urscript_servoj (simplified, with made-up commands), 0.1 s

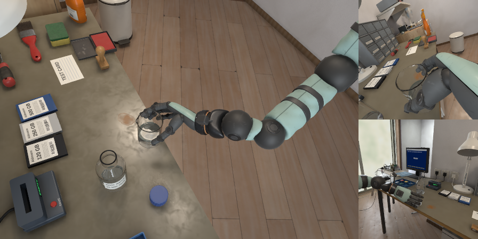R joints -11 13 68 57 -21 76, 576 -121 62, 83 -11 -54, -13 -99 0, 78, tips 15 3 126, 25 95 127, 5 98 125, -15 99 122, -39 97 106. Torso joints 431. Camera 748 211 653, -36 -45 -82, -87 48 12
servoj([-0.1969, 0.2346, 1.1936, 1.0008, -0.3719, 1.3338])
rq_move(47)
set_thumb([0.015, 0.003, 0.126])
set_index([0.025, 0.095, 0.127])
set_middle([0.005, 0.098, 0.125])
set_ring([-0.015, 0.099, 0.122])
set_little([-0.039, 0.097, 0.106])
set_torso([0.431])

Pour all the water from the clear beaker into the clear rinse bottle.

servoj([-0.1903, 0.2505, 1.1556, 0.9882, -0.3611, 1.3517])
rq_move(19)
set_thumb([0.015, -0.006, 0.124])
set_index([0.025, 0.099, 0.125])
set_ring([-0.016, 0.099, 0.122])
